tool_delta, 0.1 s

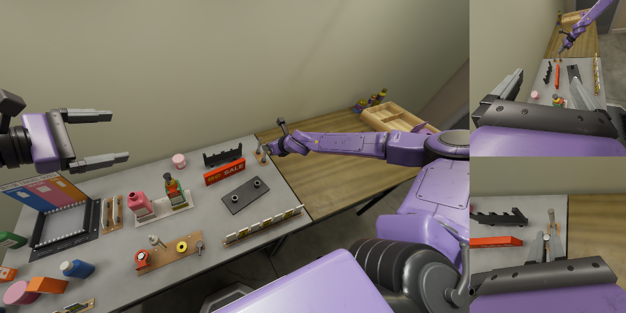R 139 589 555, -40 71 59, 83 0 56, 12. L -260 274 287, 66 44 62, 47 41 -78, 94. Base. Camera 1554, 0 76 64, 100 0 0

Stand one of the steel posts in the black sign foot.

R511465470508501493488 L500500500500500500500 B500500500
